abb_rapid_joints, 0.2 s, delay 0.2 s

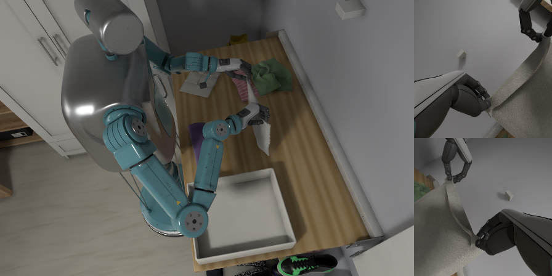R joints 31 47 -44 135 6 -58 33, 476 -142 1073, 59 4 -81, 68 52 52, 1, tips 15 41 123, 21 58 125, 4 56 125. L joints 22 20 -42 132 -18 -72 37, 478 83 1073, 60 -5 -80, -78 19 -60, 0, tips 17 -43 122, 23 -58 125, 4 -55 124. Torso joints 390. Base. Camera 252 -715 1915, 2 55 -84, 98 -19 -11
T_ROB_R: MoveAbsJ [30.8,47.3,-44.1,135.0,6.3,-57.7,33.0], vmax, fine, tool0;
T_ROB_R: g_MoveTo 0.9;
T_ROB_R: Set_thumb [15.0,41.4,123.0];
T_ROB_R: Set_index [20.9,58.3,125.4];
T_ROB_R: Set_middle [4.1,56.3,124.7];
T_ROB_L: MoveAbsJ [21.7,20.1,-42.1,131.9,-18.5,-72.1,36.9], vmax, fine, tool0;
T_ROB_L: g_MoveTo 0.0;
T_ROB_L: Set_thumb [17.5,-43.4,122.2];
T_ROB_L: Set_index [22.7,-58.3,125.1];
T_ROB_L: Set_middle [3.9,-54.7,123.6];
Set_torso [389.5];
Set_base [0.0,0.0,0.0];

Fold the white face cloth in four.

T_ROB_R: MoveAbsJ [24.4,49.6,-44.0,139.8,0.7,-57.5,34.6], vmax, fine, tool0;
T_ROB_R: g_MoveTo 0.0;
T_ROB_R: Set_thumb [17.8,60.6,114.7];
T_ROB_R: Set_index [20.5,43.5,119.0];
T_ROB_R: Set_middle [4.0,50.2,122.0];
T_ROB_L: MoveAbsJ [15.5,21.0,-44.5,135.8,-24.7,-71.2,38.4], vmax, fine, tool0;
T_ROB_L: Set_thumb [18.0,-59.5,115.0];
T_ROB_L: Set_index [19.9,-44.1,119.6];
T_ROB_L: Set_middle [4.3,-50.3,121.5];
Set_base [-0.1,0.0,0.0];
